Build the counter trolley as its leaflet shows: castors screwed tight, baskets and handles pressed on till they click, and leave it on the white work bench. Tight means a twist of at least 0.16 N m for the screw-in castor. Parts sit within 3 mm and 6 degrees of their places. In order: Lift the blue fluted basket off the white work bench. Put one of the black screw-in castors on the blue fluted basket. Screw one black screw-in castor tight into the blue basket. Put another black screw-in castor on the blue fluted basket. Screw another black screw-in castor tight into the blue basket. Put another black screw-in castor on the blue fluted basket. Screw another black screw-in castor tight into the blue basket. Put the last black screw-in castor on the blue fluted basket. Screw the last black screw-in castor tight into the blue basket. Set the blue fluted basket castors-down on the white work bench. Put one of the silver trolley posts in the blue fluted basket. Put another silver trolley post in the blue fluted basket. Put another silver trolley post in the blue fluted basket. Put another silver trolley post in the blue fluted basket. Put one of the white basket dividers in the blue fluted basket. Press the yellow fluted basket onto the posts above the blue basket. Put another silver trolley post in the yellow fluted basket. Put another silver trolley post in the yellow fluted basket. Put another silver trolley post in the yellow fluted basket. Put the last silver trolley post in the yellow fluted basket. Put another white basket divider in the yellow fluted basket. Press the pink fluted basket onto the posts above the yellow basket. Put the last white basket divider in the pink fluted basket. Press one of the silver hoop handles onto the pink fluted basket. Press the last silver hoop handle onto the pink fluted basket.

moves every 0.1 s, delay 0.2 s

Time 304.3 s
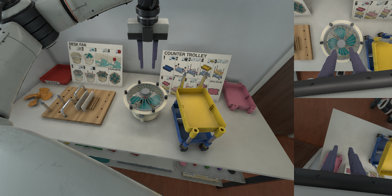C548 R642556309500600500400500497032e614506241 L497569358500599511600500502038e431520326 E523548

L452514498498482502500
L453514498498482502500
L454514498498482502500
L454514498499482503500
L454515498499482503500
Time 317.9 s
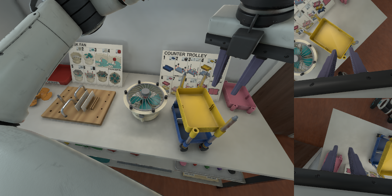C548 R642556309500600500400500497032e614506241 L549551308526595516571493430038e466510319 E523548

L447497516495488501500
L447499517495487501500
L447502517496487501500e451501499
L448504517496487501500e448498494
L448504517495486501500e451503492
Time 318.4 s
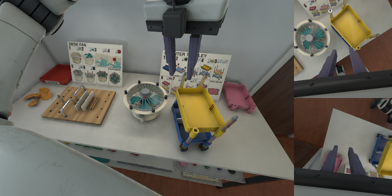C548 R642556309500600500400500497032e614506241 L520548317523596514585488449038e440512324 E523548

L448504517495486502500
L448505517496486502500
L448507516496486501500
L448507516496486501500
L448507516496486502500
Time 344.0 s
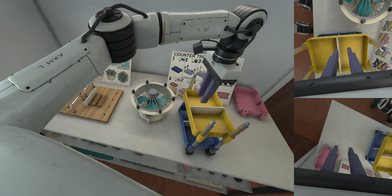C548 R642556309500600500400500497032e614506239 L556587329500600500497500600028e484523315 E523548

R499500501 B500500571
L499500501 B500500573
B500500573
B500500570
B500500564
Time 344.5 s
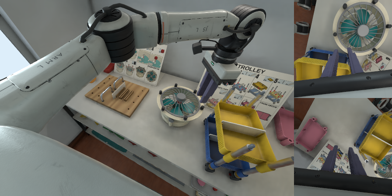C548 R642556309500600500400500497032e614506239 L555587329500600500497500600028e484523316 E523548

B500500556
R501500499 L501500499 B500500546
B500500534
R501499499 L501500499 B500500522
R501500498
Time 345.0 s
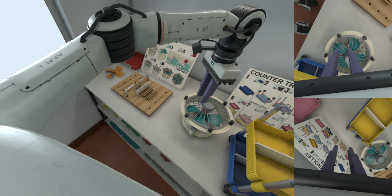C548 R642556309500600500400500497032e614506240 L555587329500600500497500600028e483523316 E523548

R501500498 L501500499
hold
hold
hold
R505505497500497499500 L493500502
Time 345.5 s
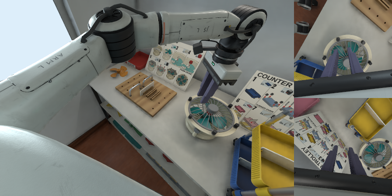C548 R642556309500600500400500497032e613506241 L556587329500600500497500600028e482523315 E523548

R511511494501492498500 L484500504
R520520489502485497500 L470500507
R528528485503477496500 L458500510
R532533483504472494500 L451500512
R534533482504469493500 L448499512
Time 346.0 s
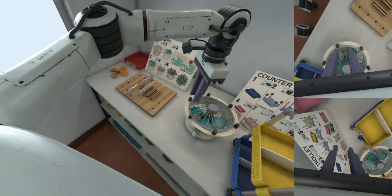C548 R649563305503600502402504479032e617508237 L546587331500600501497499600028e474522319 E523548

R534532482503468492500 L447499512
R533532483502467491500 L447500512
R531531484501467489500 L447500512
R531530484501468489500 L447500512
R531529484500468489500 L447500512
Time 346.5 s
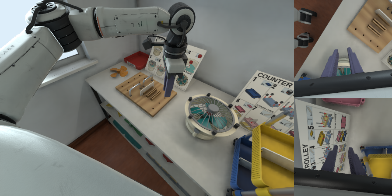C548 R667581296513598513433519428032e626517220 L517587338501600501497499600028e445522326 E523548

R530530484499468488500 L448500512
R530530485498468487500 L448499513
R531530484498469486500 L448500513e459500487
R531530484497469486500 L450500512
R531532483496469485500 L454500510
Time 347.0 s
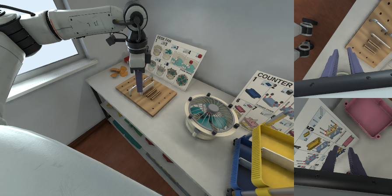C548 R684598287524594523492526404032e630527208 L488587345501600501497499600028e418525323 E523548

R532534483496470484500 L466500508
R532535483496471484500 L479500505
R530536484495474485500e501512500 L491500502
R527534486495478487500
R518526492497484490500
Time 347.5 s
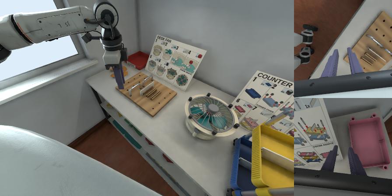C548 R701617278535588533551512415032e630535202 L469587349501600500497500600028e402526316 E523548

R509518496498491494500
R503509499499496497500
hold
hold
hold
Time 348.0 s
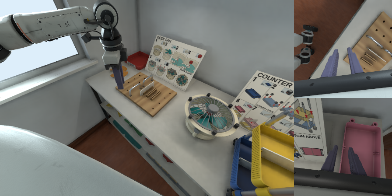C548 R708627274538585537569500428032e630540204 L469587349500600500497500600028e402526316 E523548

R500504500
R500510499
R501520499
R501527499500501500500
R500529500
R500526500
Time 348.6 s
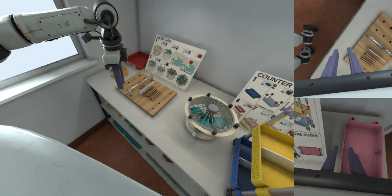C548 R708632274538585537569500427032e630543206 L469587349500600500497500600028e402526316 E523548

R500519500 L499500500
R500512500
R500506499
hold
hold
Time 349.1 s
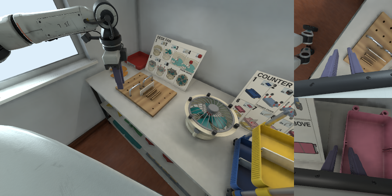C548 R708644274539585536568500427032e629550211 L469587349500600500497500600028e402526316 E523548

hold
R500500500500500500468
hold
hold
hold
hold
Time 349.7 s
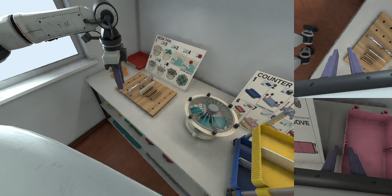C548 R708644274539585536568500427020e629551211 L469587349500600500497500600028e402526316 E523548

hold
R500495500
R500488500
R501475500
R501462500
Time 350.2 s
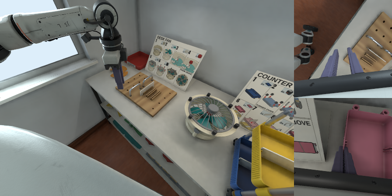C548 R708643274538585536568500427002e629550211 L469587349500600500497500600028e401526316 E523548

R500453500
R500449500
R500447500
R500446500
R501446500e499483488 Le500501500
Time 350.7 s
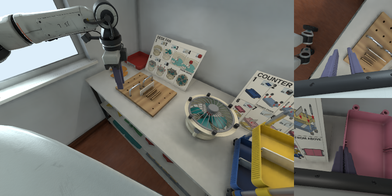C548 R708620274539585536568500427002e630539202 L469587349500600500497500600028e402526316 E523548

R501446501
R498446502500499500500
R494447503500497500500
R486450505499495500500
R475455508499494500500
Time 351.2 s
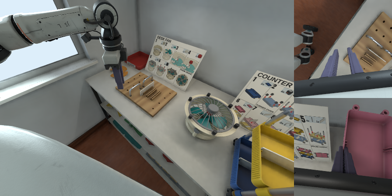C548 R707591274538585536569501427002e630531196 L469587349500600500497500600028e402526316 E523548

R465461511499494500500
R458468513499493500500
R454475515499493500500
R451480515500493500500
R450483516500492500500
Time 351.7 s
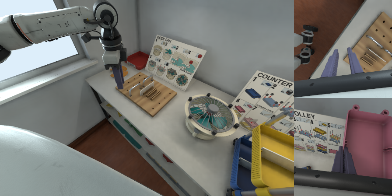C548 R690569279533586539576500435002e629527191 L469587349500600500497500600028e402526316 E523548

R449486516499492501500
R448489517499492501500e499493501
R447491517500492501500
R446492516500492501500
R446495516499491500500
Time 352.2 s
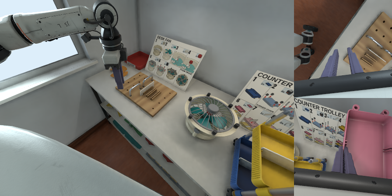C548 R663561287527586542584500446002e628526189 L469587349500600500497500600028e402526316 E523548

R447496517499491500500
R447497516500491501500
R447497516500491500500
R447497516500492500500e499485516 L500500500
R447498516500492500500e499485517
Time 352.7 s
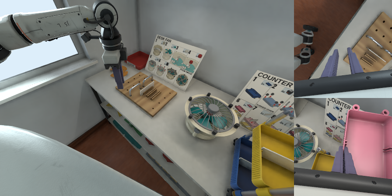C548 R634559296520587545592500460002e629523193 L469587349500600500497500600028e402526316 E523548

R448498515501492500500e498486519
R448499515501492500500e497486521
R448498515501492500500e496486524
R448498516501492500500e494484527
R448499516501492500500e492483529
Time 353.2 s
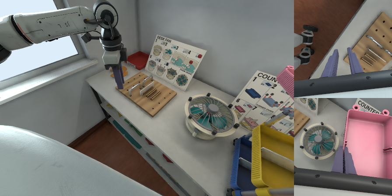C548 R604558304513587548597500474002e628515204 L469587349500600500497500600028e402526316 E523548

R448499515501492500500e489483531
R448498515501492500500e487483532
R448497515501493499500e485484534
R448498515501493499500e482484535
R448499515501493500500e479485534
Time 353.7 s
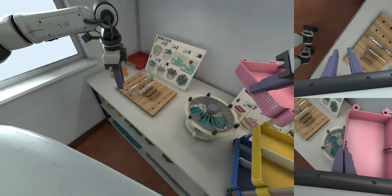C548 R575558313505586550599501488002e622506220 L469587349500600500497500600028e402526316 E523548

R449498515502493500500e476486533
R450498515502494499500
R452498514502495500500
R461498512501496500500
R474499508501497500500
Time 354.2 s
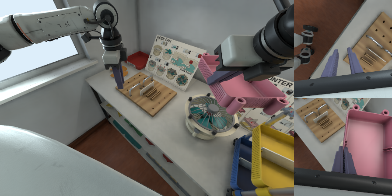C548 R547557321500585552600500500002e609498240 L469587349500600500497500600028e402526316 E523548

R486499504
hold
R499499500501499499500
hold
hold
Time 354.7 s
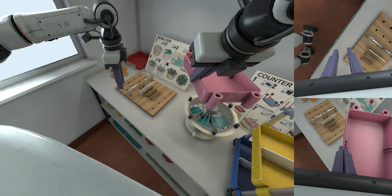C548 R537557324497585553600501504002e602496249 L469587349500600500497500600028e402526316 E523548

hold
hold
R501499500
hold
R501499500
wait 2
B500500499
B500500493
B500500481
L501500500 B500500468
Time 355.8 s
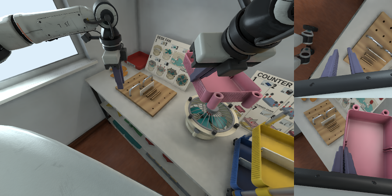C548 R537557324498585553600500504002e602496249 L469587349500600500497500600028e402526316 E523548

R502499499 B500500456
B500500445
L501500500 B500500437
B500500431
R501500500500501499500 B500500427
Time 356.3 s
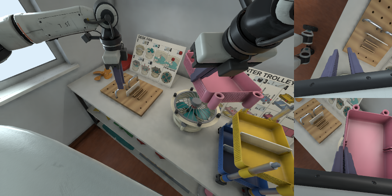C548 R537557324498585553600500504002e602496251 L469587349500600500497500600028e399526314 E523548

B500500426
R500499499 B500500428
B500500432
B500500438
B500500447
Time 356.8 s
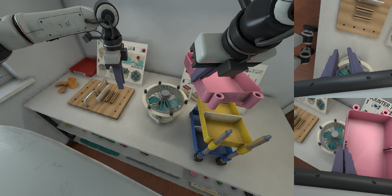C548 R537557324498585553600500503002e601496251 L470587349500600500497500600028e399526314 E523548

B500500458
R499499501 B500500470
B500500482
L499500500
R499500500 L498500500
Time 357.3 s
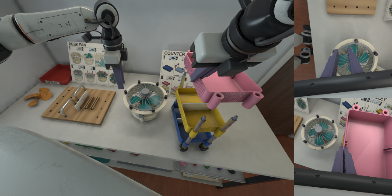C548 R537557324498585553600500503002e602496249 L469587349500600500497500600028e401526316 E523548

hold
hold
hold
R499507499
R498514499
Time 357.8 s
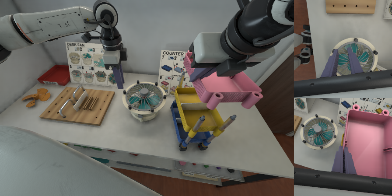C548 R537557324498585553600500503002e602496249 L469587349500600500497500600028e402526316 E523548

R499517499
R499515499500499500500
R500509499
hold
R500499500
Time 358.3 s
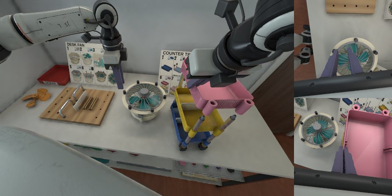C548 R536565324498585553600500504002e602498250 L469587349500600500497500600028e402526316 E523548

hold
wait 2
R500505500501500499500
R499510500
R499512500
R500511500
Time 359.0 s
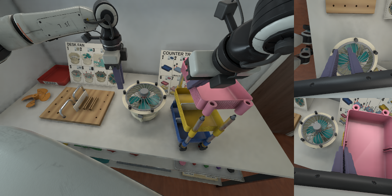C548 R536566324498585553600500504002e602499251 L469587349500600500497500600028e402526316 E523548

R501510499
R501508499
R500506500
R500504500
hold
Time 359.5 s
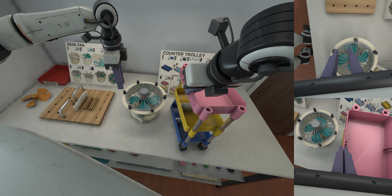C548 R536572324498585553600500504002e603502252 L469587349500600500497500600028e402526316 E523548

hold
R500501500500500500530
hold
hold
hold
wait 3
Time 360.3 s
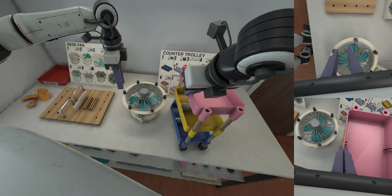C548 R536573324498585553600500504008e603502253 L469587349500600500497500600028e402526316 E523548

hold
R500496500
R500490500
R502481501499500500500
R504472501496501501500e497487493
R509475503492504501500e496489496
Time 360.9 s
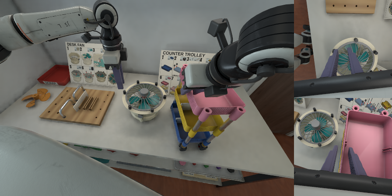C548 R536571324498585553600500504032e602501252 L469587349500600500497500600028e402526316 E523548

R514488505488506501500
R517499506485507501500
R519503506484507501500
R519502506484507501500
R518502506484508501500
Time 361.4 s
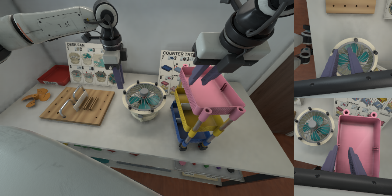C548 R542562326500593538600502496032e600499253 L469587349500600500497500600028e402526316 E523548

R518503506484508501500
R518504505484507501500
R514512504488506501500
R508524503493504501500
R504529501
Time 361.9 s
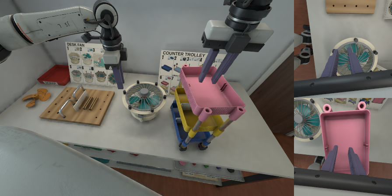C548 R552564329500600507598501482032e593503261 L469587349500600500497500600028e402526316 E523548

R501524501
R500517500
R500511500
R500506500
hold
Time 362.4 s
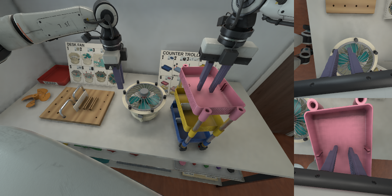C548 R554576330500600500598500478032e593509265 L469587349500600500497500600028e402526316 E523548

hold
R500504501
R500506501
R500508500500500500500
R500510500
R500513500
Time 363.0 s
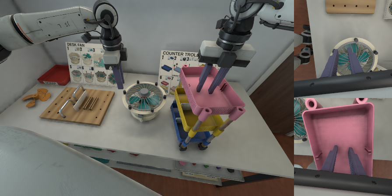C548 R555577330500600500598500478032e593510265 L469587349500600500497500600028e402526316 E523548

R500515500
R501516501
R501517501
hold
hold
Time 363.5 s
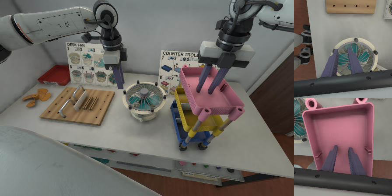C548 R555577330500600501598500478032e593510266 L469587349500600501497499600028e402527317 E523548

R500510501 L495504503500498500500
R500500501 L487508505500494500500
R500481501 L475513508500489500500
R501461500 L465517510500484500500
R506450496 L459520510500481500500
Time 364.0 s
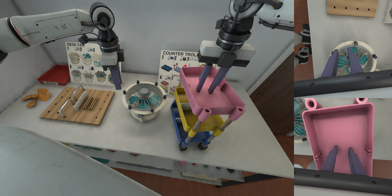C548 R554576330500600500598500478032e592510265 L465589350500600501491499600028e399527315 E523548

R515452493 L458522511500479500500
R529463488e511483483 L460522512500477500500
R541477483e521489478 L461520511500477500500
R547490480e527497475 L462519510500478501500
R549498479 L463519510500478501500
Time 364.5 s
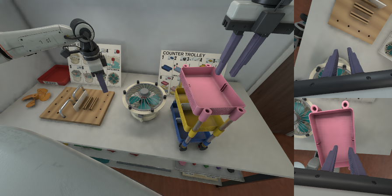C548 R564553326500600501598500478032e594501259 L443601356501600500453500588028e388532306 E523548

R550504480 L462520510500477500500
R549508480 L462520510501477500500
R548512479 L462520510501478501500
R548513479 L462520511500478501500
R549513480 L460520511500478500500
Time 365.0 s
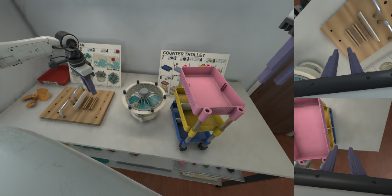C548 R591554315500600501598500478032e609502245 L422611362500600500420500560028e381536299 E523548

R548514480 L458521511501478500500
R548514480e515510477 L459521511501479500500e499500499
R548514480e512507478 L462520510500482501500
R546512481 L472514508501488501500
R542512482 L483509505501493500500
